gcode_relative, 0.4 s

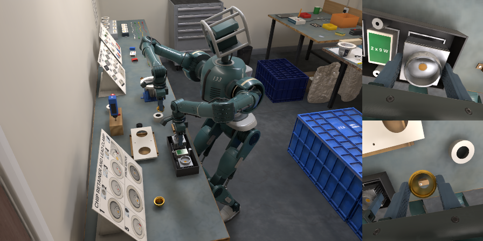R 360 -122 167, 0 0 -100, -34 -94 0, 44. L 360 72 66, -1 0 -100, -33 -94 0, 63. Base. Camera 949 1037 971, -44 -70 -57, -85 53 0

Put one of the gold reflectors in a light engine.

T1 G91 G1 X0.0 Y0.0 Z0.0 A0.0 B0.0 C0.0 S38.2
T2 G91 G1 X0.1 Y0.0 Z-9.2 A0.1 B-0.5 C0.0 S53.5
